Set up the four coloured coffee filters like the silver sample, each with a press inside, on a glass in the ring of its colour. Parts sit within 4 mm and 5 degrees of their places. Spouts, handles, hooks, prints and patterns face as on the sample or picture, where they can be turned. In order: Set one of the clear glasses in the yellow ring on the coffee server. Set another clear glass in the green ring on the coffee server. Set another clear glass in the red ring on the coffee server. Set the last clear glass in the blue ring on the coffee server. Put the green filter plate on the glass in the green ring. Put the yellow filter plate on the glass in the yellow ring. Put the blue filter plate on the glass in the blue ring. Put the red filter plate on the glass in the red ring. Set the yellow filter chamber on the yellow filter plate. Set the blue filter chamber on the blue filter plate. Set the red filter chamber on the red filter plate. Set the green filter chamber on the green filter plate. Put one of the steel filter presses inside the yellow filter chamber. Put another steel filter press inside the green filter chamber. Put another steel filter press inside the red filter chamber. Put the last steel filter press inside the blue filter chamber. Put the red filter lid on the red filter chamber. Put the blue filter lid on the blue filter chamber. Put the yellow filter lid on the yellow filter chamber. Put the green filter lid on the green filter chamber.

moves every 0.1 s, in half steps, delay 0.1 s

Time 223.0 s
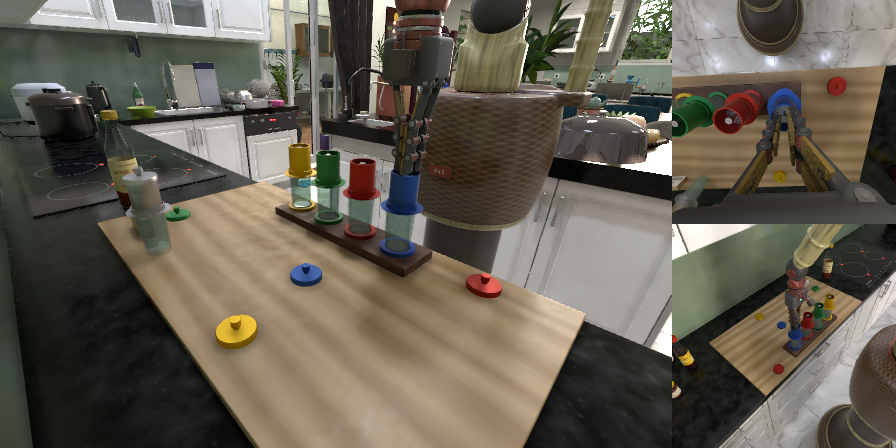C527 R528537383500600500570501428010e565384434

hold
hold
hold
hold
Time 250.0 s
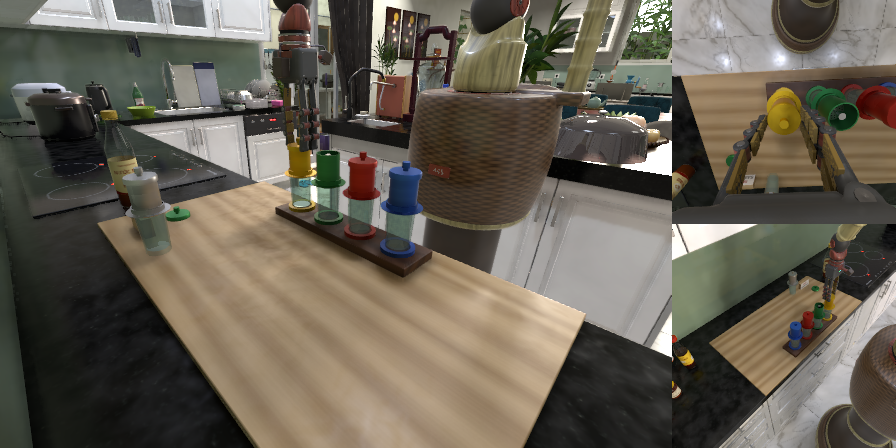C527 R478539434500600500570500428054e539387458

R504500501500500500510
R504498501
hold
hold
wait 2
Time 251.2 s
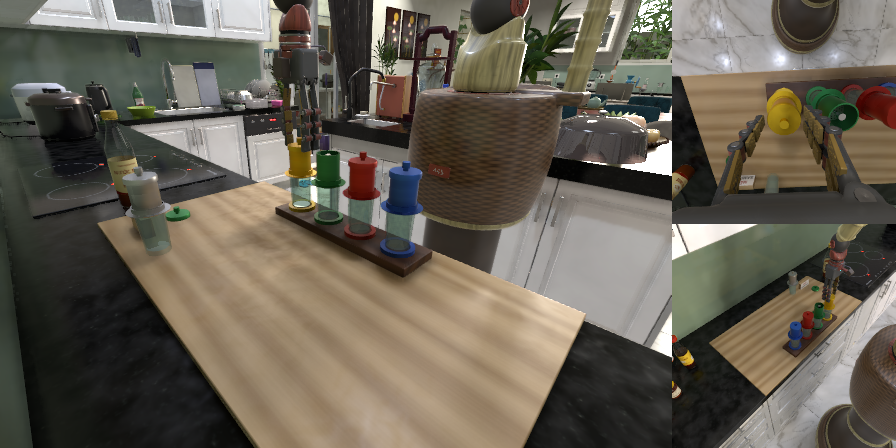C527 R478539434500600500570500428064e539387458

R474464489
R453470482
R425488477500500500500
R407508475
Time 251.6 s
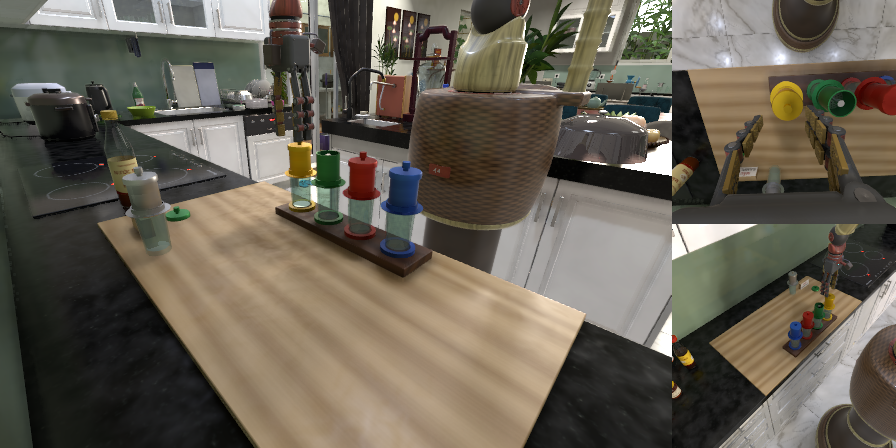C527 R470532431500600500570500428069e536388457

R400522477
R399528481
R403532488
R405536493
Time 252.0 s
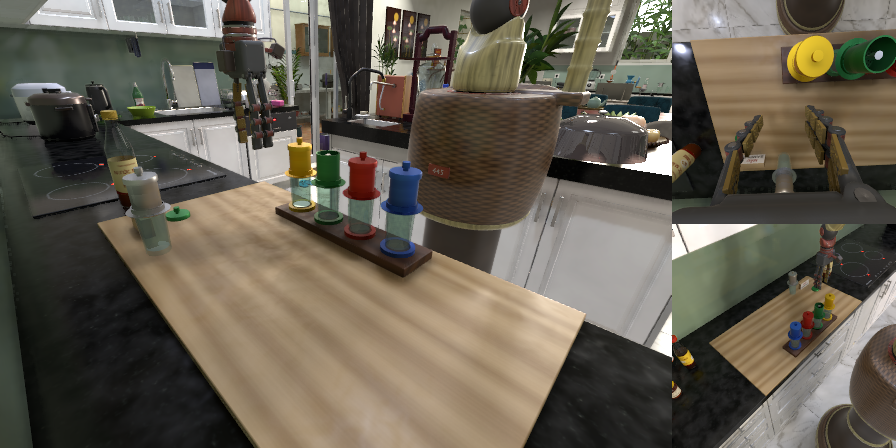C527 R450537427501600500570500428069e524398454

R406538498
R404540502
R403540505
R404542508
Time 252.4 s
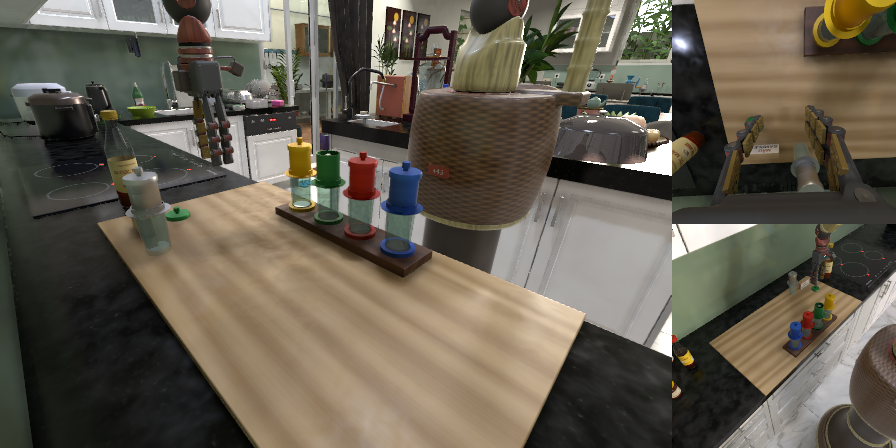C527 R429546426501600500570499428069e510415452

R409548514
R418556517
R440566514
R463570511
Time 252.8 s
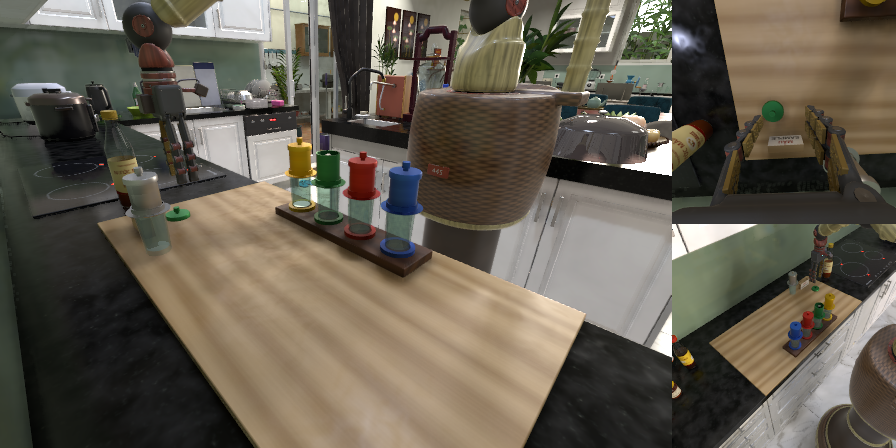C527 R408557428502600500570499428069e497437453

R484556505
R497538501
R502522501
R504512501
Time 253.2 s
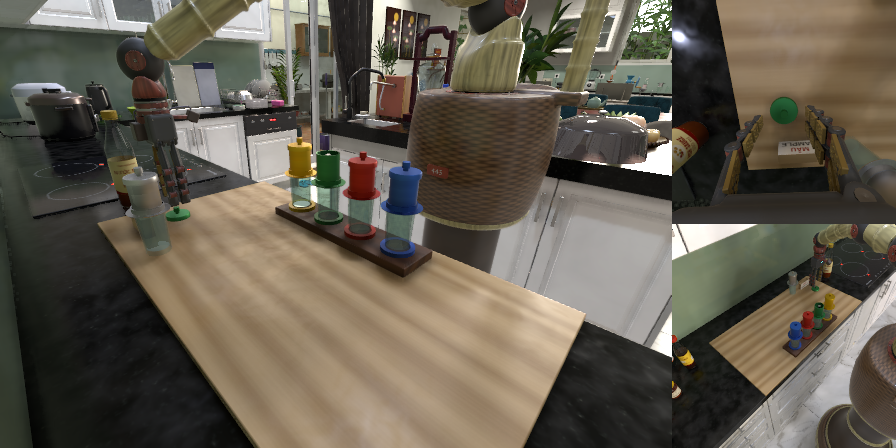C527 R402570430501600500570500428069e493451454

R504502501
R504498499
hold
hold
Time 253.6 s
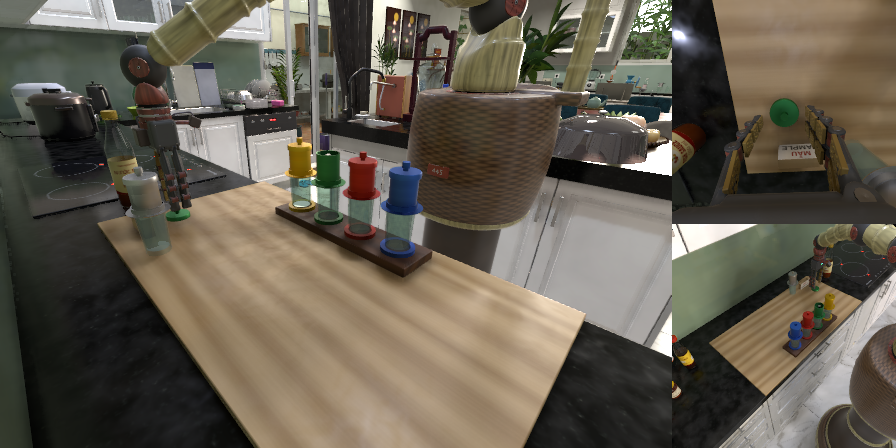C527 R402572430500600500570500428069e493453454

hold
hold
hold
R506494500
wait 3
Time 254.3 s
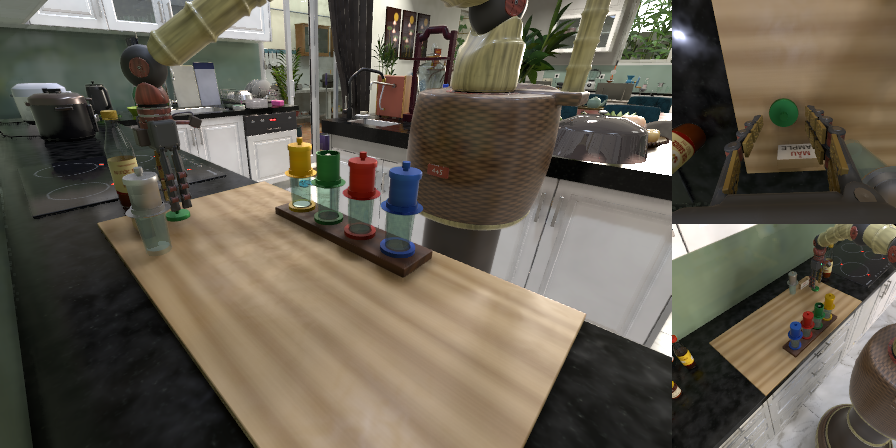C527 R403572430500600500570500428069e493452453

R504504501
R504512501
R506520502
R504520499
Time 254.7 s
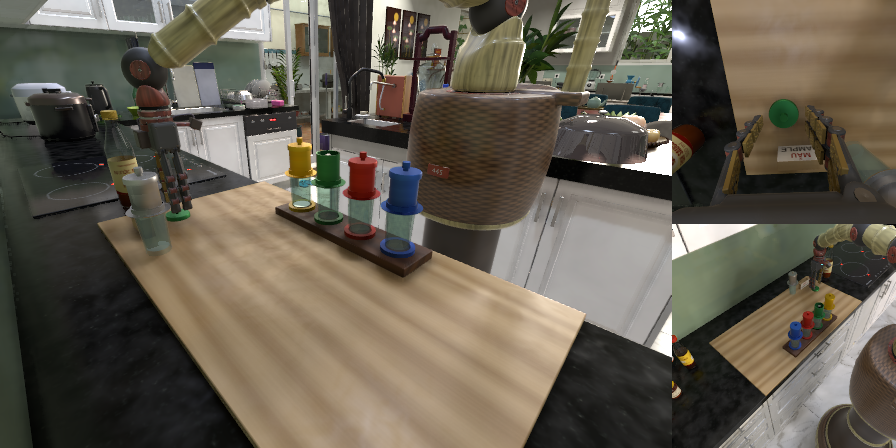C527 R403574430500600500570500428069e493455453

R506518500
R504510499499500502460
R504504501499500502460
R504502501500500500460
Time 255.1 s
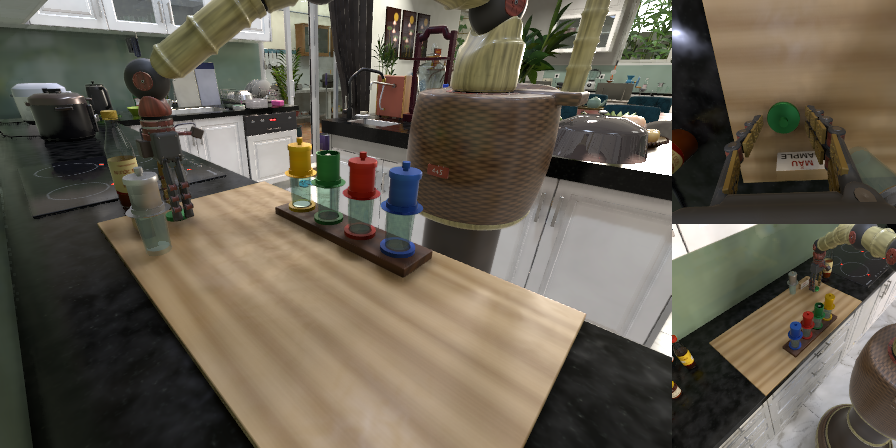C527 R403579430500600500570500428069e492457453

hold
hold
R504494499500500500460
R504494499500500500460
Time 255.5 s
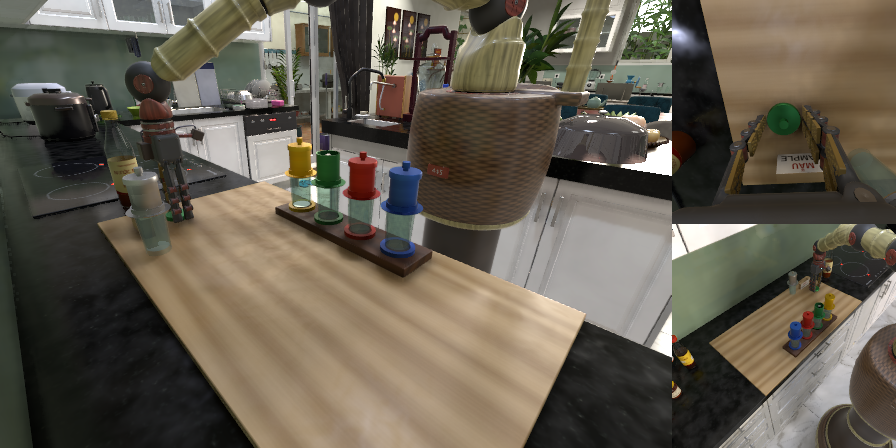C527 R403580430500600500570500428055e492458453

R504496501499500502490
R504496501499500502490
R504494501500500500490
hold
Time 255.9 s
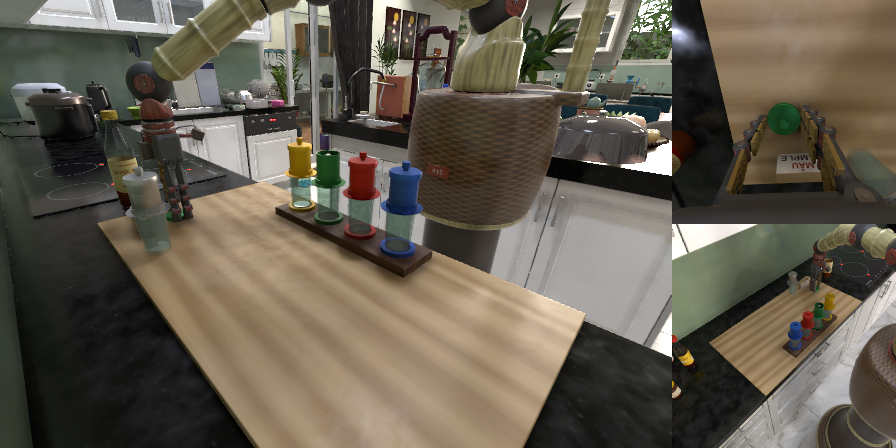C527 R403579430500600500570500428054e492458453

R504496499
R504494499
R504482499
R506464500
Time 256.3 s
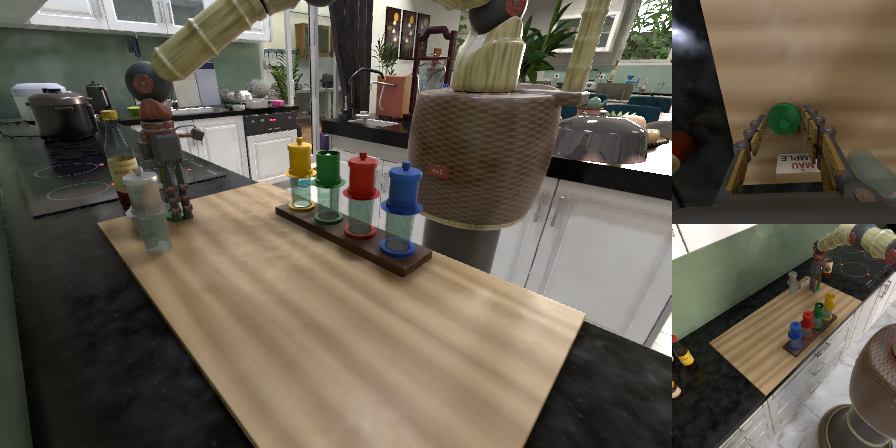C527 R403579430500600500570500428054e492458453

R515442499
R528424497
R544412494
R559412493
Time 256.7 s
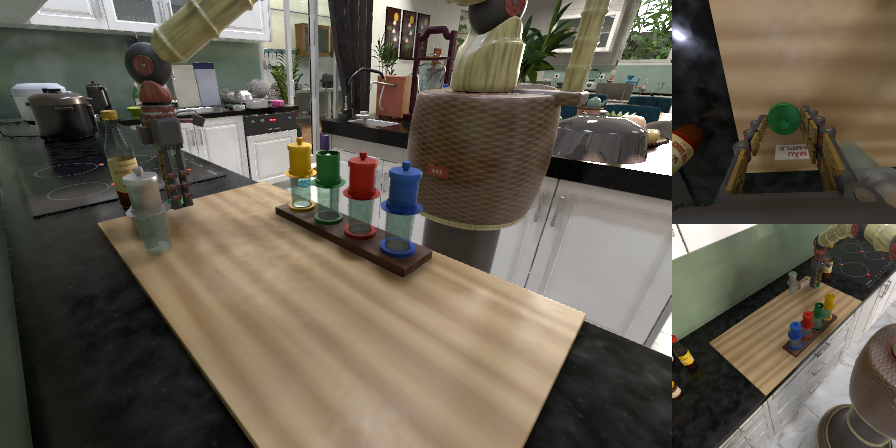C527 R405569429499600500570500428054e495446453

R573420491
R584428490
R589438488
R593444487
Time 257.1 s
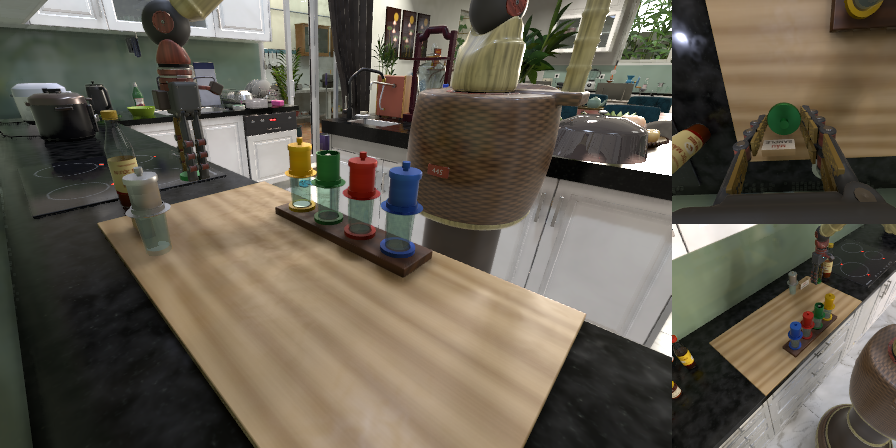C527 R420552427499600500570501428054e505423453

R597450488
R599454487
R597460486
R593466487
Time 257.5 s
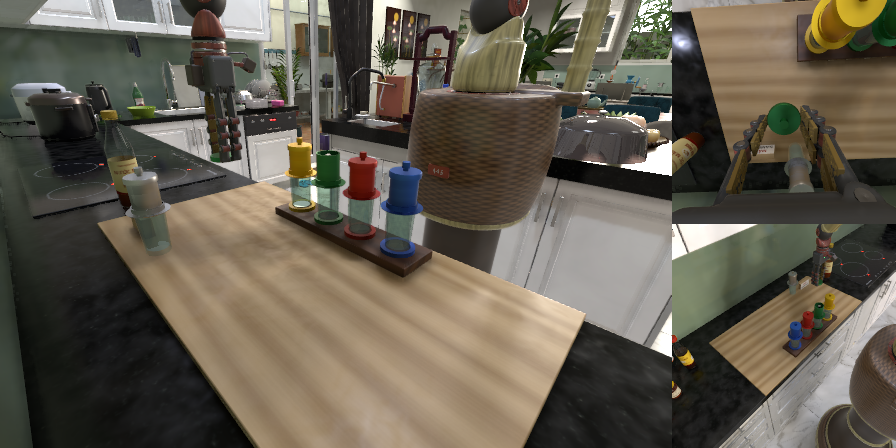C527 R440541425499600500570501428054e518405453

R593468487
R597468486
R602468486
R604472486
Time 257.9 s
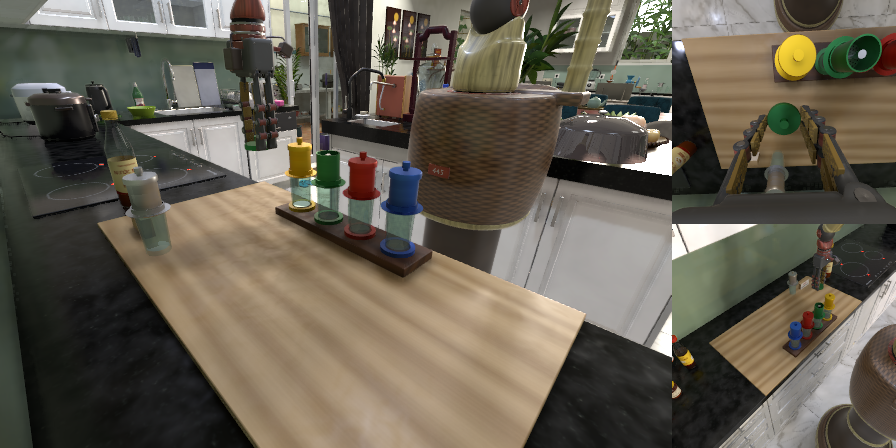C527 R460535422499600500570500428054e532393453

R606476485
R604482486
R595494488
R580504489
